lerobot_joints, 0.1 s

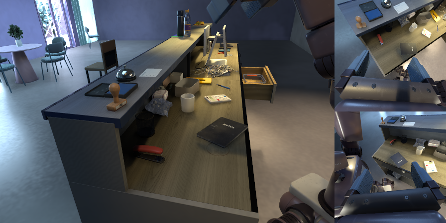R joints 73 50 -1 134 -70 74 19, 381 -85 530, 5 92 -39, 100 -8 -5, 94. L joints 160 46 63 115 67 105 -128, 146 599 536, 74 10 -67, 16 -99 2, 94. Torso joints 226. Camera -241 932 550, 82 -37 -44, -43 -90 -4
{"right_j1.pos": 73.4, "right_j2.pos": 50.4, "right_j3.pos": -0.9, "right_j4.pos": 133.6, "right_j5.pos": -69.6, "right_j6.pos": 74.1, "right_j7.pos": 18.5, "right_grip.pos": 100, "left_j1.pos": 159.9, "left_j2.pos": 46.0, "left_j3.pos": 63.0, "left_j4.pos": 115.2, "left_j5.pos": 67.5, "left_j6.pos": 105.2, "left_j7.pos": -128.1, "left_grip.pos": 100, "t1.pos": 225.8}

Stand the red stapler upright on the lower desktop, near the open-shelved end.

{"right_j1.pos": 73.4, "right_j2.pos": 50.4, "right_j3.pos": -0.9, "right_j4.pos": 133.6, "right_j5.pos": -69.6, "right_j6.pos": 74.1, "right_j7.pos": 18.5, "right_grip.pos": 100, "left_j1.pos": 159.9, "left_j2.pos": 46.0, "left_j3.pos": 63.0, "left_j4.pos": 115.2, "left_j5.pos": 67.5, "left_j6.pos": 105.2, "left_j7.pos": -128.1, "left_grip.pos": 100, "t1.pos": 225.8}
